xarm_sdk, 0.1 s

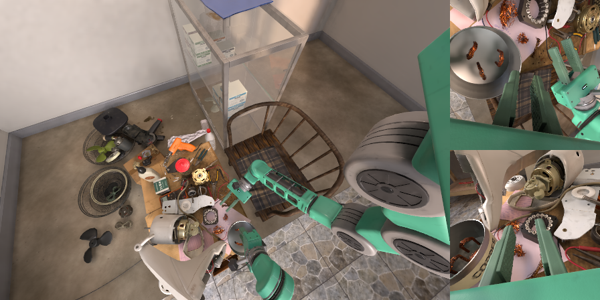R 248 -95 97, 36 88 -31, 92 -38 0, 30. L 143 -38 147, 40 -31 -86, 42 -78 47, 18. Base. Camera 223 -56 852, 16 -38 -91, -92 -39 0
right.set_servo_cartesian([248.5, -94.6, 96.8, -179.1, -71.8, 66.8])
right.set_gripper_position(245)
left.set_servo_cartesian([143.1, -38.1, 147.2, 151.5, -10.5, 33.7])
left.set_gripper_position(148)
base.move(0.0, 0.0, 0.0)

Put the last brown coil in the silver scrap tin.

finish()
